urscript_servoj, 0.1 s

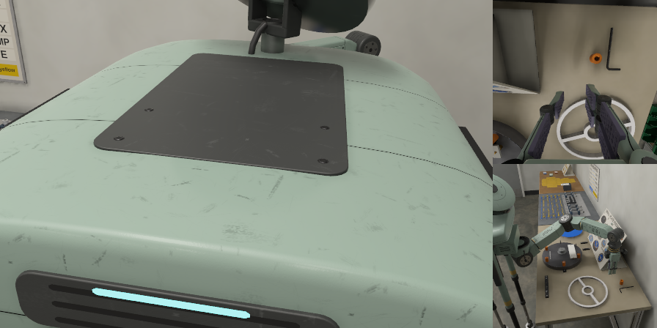R joints -28 112 87 82 68 96 -57, 761 -150 99, -1 0 -100, 2 -100 0, 37. Torso joints 602. Base. Camera -399 -59 589, 88 13 -45, 17 -98 4
servoj([-0.4910, 1.9528, 1.5181, 1.4366, 1.1900, 1.6796, -0.9976])
rq_move(176)
set_torso([0.602])
set_base([0.000, 0.000, 0.0000])

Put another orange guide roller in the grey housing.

servoj([-0.3400, 1.9173, 1.5777, 1.2294, 1.2399, 1.6785, -0.9069])
set_base([0.000, 0.000, -0.0001])
